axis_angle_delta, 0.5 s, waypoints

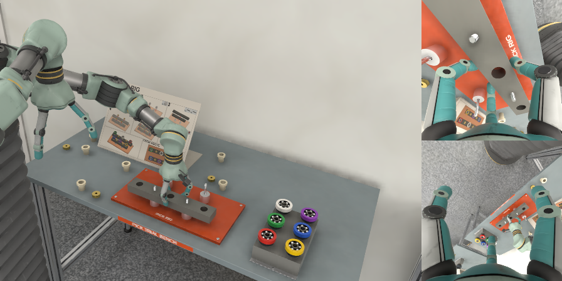R 383 15 445, 0 0 -100, 0 100 0, 142, tips 0 -82 147, 71 41 147, -71 41 147. L 577 330 69, 0 0 -100, -23 -97 0, 57, tips 0 44 147, 28 -18 146, -28 -18 146. Base. Camera 912 -731 971, -17 84 -52, 97 24 6

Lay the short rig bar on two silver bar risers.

right position: 0.0 0.0 0.0
left position: 0.0 0.0 3.1; rotation: -0.19 0.82 0.54 0.1; gripper: 7.9; thumb: 0.0 1.0 0.0; index: 1.6 -0.7 0.0; middle: -1.6 -0.7 0.0
base: 0.0 0.0 0.0
